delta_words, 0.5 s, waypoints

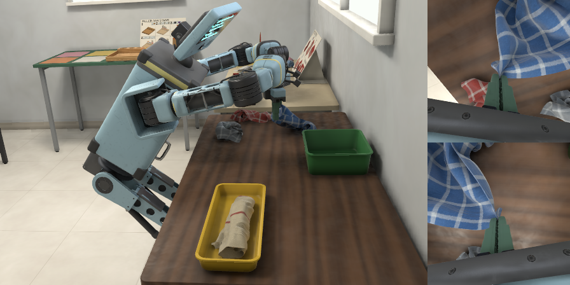R 212 549 1700, 0 100 1, 17 1 -99, 2. L 247 547 1879, 0 100 0, -71 1 -71, 2. Base. Camera 645, -2 35 93, 100 6 0

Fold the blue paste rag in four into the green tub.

R left 1 up 3 tipaway 0 open 2 L left 2 up 4 away 2 ccw 3 open 1 B500500500
